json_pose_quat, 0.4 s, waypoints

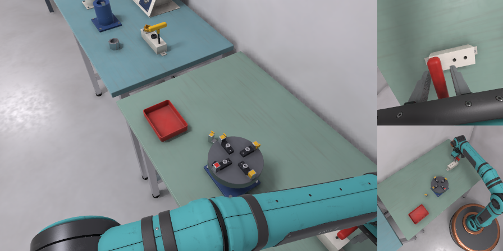R 645 -216 100, 0 0 -100, 6 100 0, 39. Camera 209 -169 779, 35 51 -78, 82 -57 0
{"arm": {"position": [0.645, -0.216, 0.100], "rotation": [0.000, -0.032, -0.999, -0.001], "gripper": 0.039}}

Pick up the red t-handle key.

{"arm": {"position": [0.645, -0.216, 0.080], "rotation": [-0.001, -0.032, -0.999, 0.000]}}
